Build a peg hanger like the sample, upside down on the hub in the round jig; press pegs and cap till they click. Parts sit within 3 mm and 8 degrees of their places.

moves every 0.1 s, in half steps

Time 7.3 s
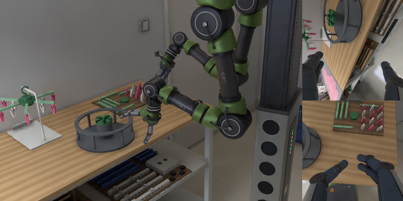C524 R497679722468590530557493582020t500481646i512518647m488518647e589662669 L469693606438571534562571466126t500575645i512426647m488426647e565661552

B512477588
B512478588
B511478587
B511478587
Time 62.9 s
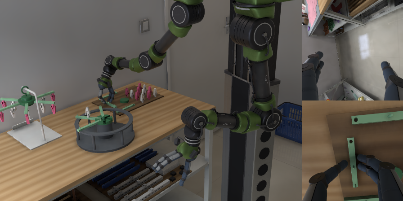C524 R418731772500600499572500569021t500480645i512519646m488519647e490653724 L503707540437571469564571531126t500575645i512426647m488426647e604676589

R504514498
hold
hold
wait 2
Rt500505500i500495500m500495500
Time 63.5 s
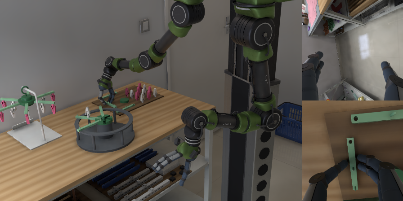C524 R418732772500600500572500569021t500481645i512519646m488519647e489652725 L504708540437571469563571531126t500575645i512426647m488426647e604676589

hold
Rt500505500
Rt500505500i500495500m500494499
Rt500505500i500495500m500494499
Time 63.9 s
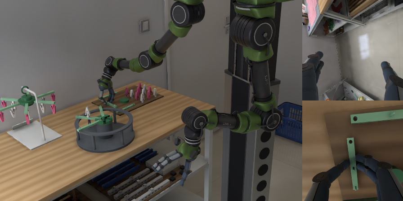C524 R418732772500600500572500569011t500486646i512514647m488515647e489652725 L504707540436571469563571531126t500575645i512426647m488426647e604676589

Rt500500499i500500499m500494500
Rt500503499i500497499m500498499
Rt500506497i500495498m500496498
R502488498t500508497
R502468498
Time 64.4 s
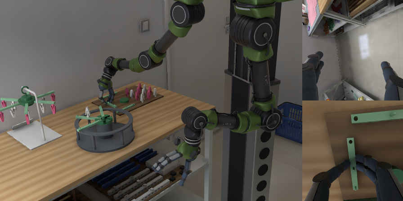C524 R418732772500600500572500569010t500487645i512514647m488514647e489653725 L504707540437571469564571531126t500575645i512426647m488426647e604676589

R506444482500498500500t500506498i500495498m500496498
R512428455498494502500m500495498
R522422420496488502500
R531422392494484501500
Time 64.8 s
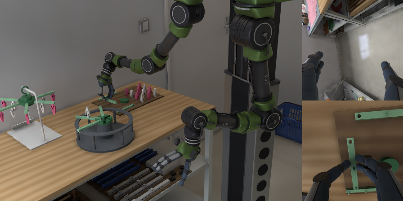C524 R419723767499600499571501571010t500487645i512514646m488514646e493659719 L504707540437571469564571531126t500575645i512426647m488426647e604676589

R534424373494482501500
R535426363492480501500
R538428359492480503500
R538430357490480503500
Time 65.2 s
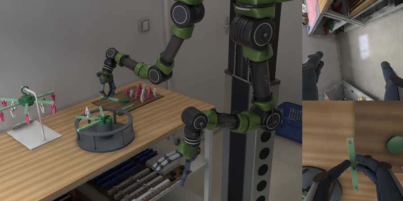C524 R424712747498600496563504577010t500487645i512514646m488514646e501668707 L504708540437571469564571531126t500575645i512426647m488426647e604676589

R538432355490480503500
R538434355492478503500
R538438353492478503500
R538442353492478503500
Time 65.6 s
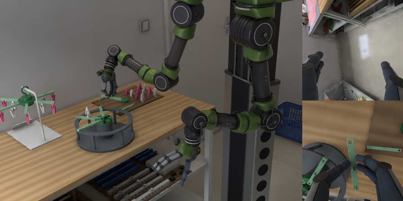C524 R430702724497600492554509584010t500487645i512514646m488514646e509673696 L504707540437571469564571531126t500575645i512426647m488426647e604676589

R539456351490478503500
R541472347490478503500
R541488345489478505500
R541498343491478505500
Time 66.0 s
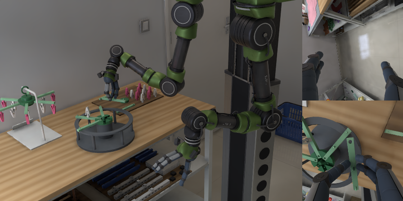C524 R435696701496599487544513589010t500487645i512514646m488514646e517676687 L504708540437571469564571531126t500575645i512426647m488426647e604676589

R541504345491478505500
R541510347491478505500
R537522363491480505500
R531536392491484505500
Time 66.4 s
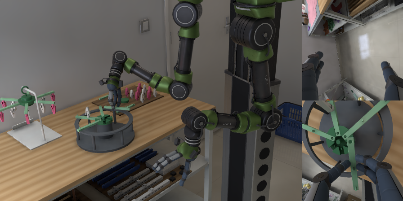C524 R441697679495599484534517592010t500487645i512514646m488514646e527678680 L504708540437571469563571531126t500575645i512426647m488426647e604676589

R521540428
R512536461496494502500
hold
R503512494
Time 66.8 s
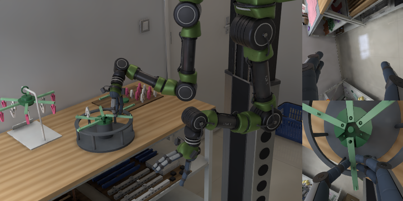C524 R444703667495598481528520594010t500487645i512514646m488514646e532678678 L504708540437571469563571531126t500575645i512426647m488426647e604676589

hold
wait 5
R502498502
hold
hold
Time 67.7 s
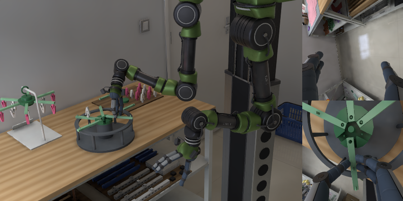C524 R444704667495598480528521594010t500487645i512514646m488514646e532678678 L504708540437571469563571531126t500575645i512426647m488426647e604676589

R504506502500502502500
R504514502500504502500
R506516503
R504514502
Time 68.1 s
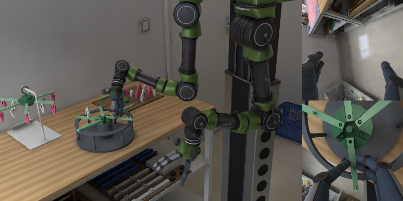C524 R444706668494598480529521593010t500487645i512514646m488514646e534679678 L504708540437571469563571531126t500575645i512426647m488426647e604676589

hold
R502504502
R502502502
R504502504502500500500
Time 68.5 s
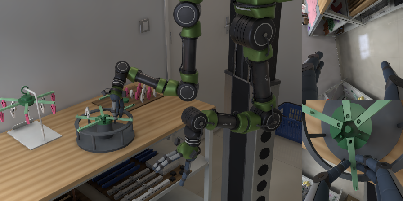C524 R444707668494598480529521593010t500487645i512514646m488514646e534679678 L504708540437571469563571531126t500575645i512426647m488426647e604676589

R504502500508500499500
R502502498517500496500
R501504494525500494500
R499506494529500493500
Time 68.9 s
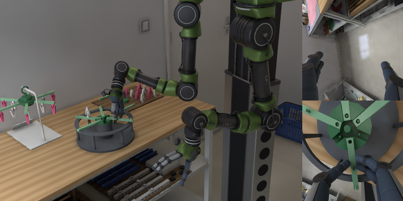C524 R444708668496599489530512595010t500487645i512514646m488514646e534679678 L504708540436571469563571531126t500575645i512426647m488426647e604676589

R499510494527500493500
R500510496521500494500
hold
R502504498
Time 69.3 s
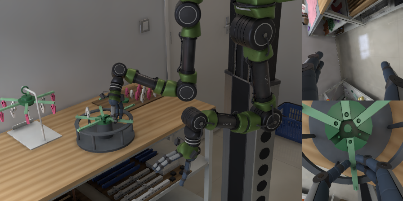C524 R444709667499600500530500595010t500487645i512514646m488514646e532678678 L504708540437571469564571531126t500575645i512426647m488426647e604676589

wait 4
R502498500t500504499i500496499m500497499
Rt500501500i500499500m500499500
Rt500499500i500501500m500501500
Rt500498500i500502500m500502500
R502498500t500497500i500503500m500503500
R502494500
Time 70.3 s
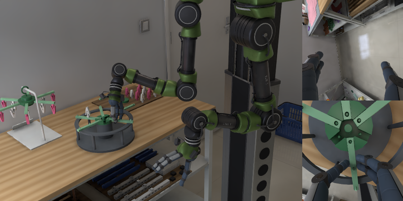C524 R444709667499600500530500595015t500484646i512516647m488517647e532678678 L504708540437571469563571531126t500575645i512426647m488426647e604676589

R502474500t500497500i500501500m500501500
R503452506500502500500
R507442533500512500500
R512446565500526498500
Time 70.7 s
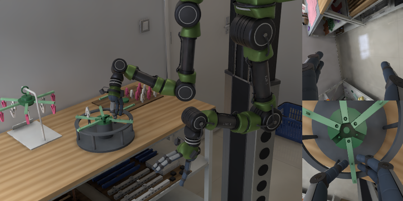C524 R444704668499600500531500595018t500482646i512517647m488518647e531678678 L504708540437571469563571531126t500575645i512426647m488426647e604676589

R518462604498542498500
R523478635498554498500
R527492653498560498500
R529502660498562496500
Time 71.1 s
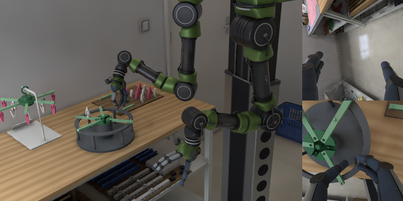C524 R447699690500600498558501582019t500482646i512517647m488518647e532678679 L504708540436571469563571531126t500575645i512426647m488426647e604676589

R529506662500564496500
R529508662500564496500
R528510663500564496500
R528512663500564496500
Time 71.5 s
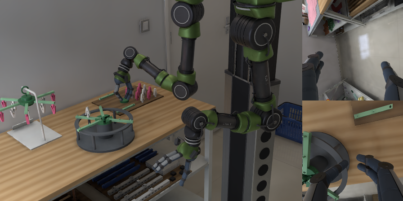C524 R451701715501600497582501557019t500482646i512517647m488518647e530678681 L504708540436571469563571531126t500575645i512426647m488426647e604676589

R528512663502564496500
R528514663502564496500
R528514663503564494500
R528514663503564494500
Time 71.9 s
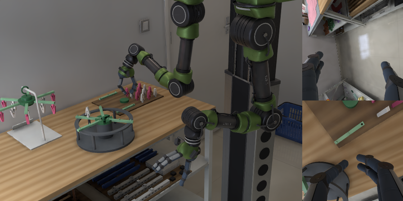C524 R455703737502600496595499530019t500482646i512517647m488518647e526678687 L504707540436571469563571531126t500575645i512426647m488426647e604676589

R526514663503564494500
R527516661503564494500
R527516661503564494500
R529518662503564494500
